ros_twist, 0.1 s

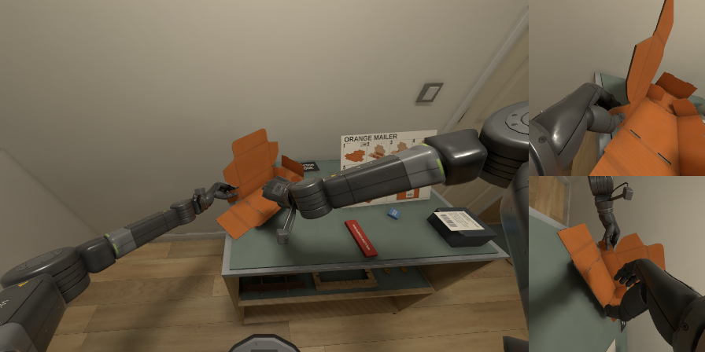R 485 -49 961, 46 -24 -85, 55 83 7, 54, tips 15 13 124, 21 81 126, 4 81 125, -12 82 121, -28 84 109. L 625 127 851, 25 -84 -49, -97 -20 -15, 0, tips 20 -44 122, 22 -57 127, 3 -51 125, -13 -47 121, -27 -47 108. Base. Head 0 38. Camera 96 2 1398, 76 0 -65, 0 -100 0

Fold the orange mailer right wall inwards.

right_twist: {linear: {x: 0.007, y: -0.051, z: 0.030}, angular: {x: 0.61, y: 0.17, z: -0.36}}
right_gripper: {position: 0.053}
right_thumb: {thumb_x: 0.000, thumb_y: 0.000, thumb_z: 0.000}
right_index: {index_x: 0.000, index_y: 0.000, index_z: 0.000}
right_middle: {middle_x: 0.000, middle_y: 0.000, middle_z: 0.000}
right_ring: {ring_x: 0.000, ring_y: 0.000, ring_z: 0.000}
right_little: {little_x: 0.000, little_y: 0.000, little_z: 0.000}
left_twist: {linear: {x: 0.000, y: 0.000, z: 0.000}, angular: {x: 0.00, y: 0.00, z: 0.00}}
left_gripper: {position: 0.000}
left_thumb: {thumb_x: 0.000, thumb_y: 0.000, thumb_z: 0.000}
left_index: {index_x: 0.000, index_y: 0.000, index_z: 0.000}
left_middle: {middle_x: 0.000, middle_y: 0.000, middle_z: 0.000}
left_ring: {ring_x: 0.000, ring_y: 0.000, ring_z: 0.000}
left_little: {little_x: 0.000, little_y: 0.000, little_z: 0.000}
cmd_vel: {linear: {x: 0.000, y: 0.000}, angular: {z: 0.00}}
head: {pan: 0.00, tilt: 0.00}
